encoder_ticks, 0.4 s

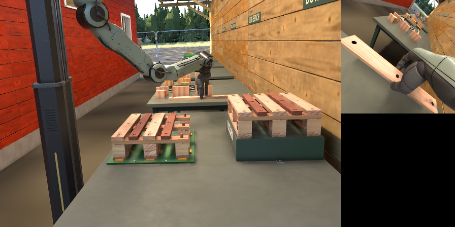R joints -27 42 62 30 -82 -54, 642 418 124, 0 0 -100, 12 99 0, 44, tips 20 25 148, 27 88 150, 5 87 150, -17 85 146. Torso joints 692. Base. Camera 233 -1466 459, 11 97 -22, 99 -12 -5
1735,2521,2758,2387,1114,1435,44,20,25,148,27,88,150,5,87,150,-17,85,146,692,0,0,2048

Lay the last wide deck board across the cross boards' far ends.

1751,2437,2922,2362,1068,1519,29,19,60,138,26,67,145,5,78,147,-16,79,144,692,0,0,2048
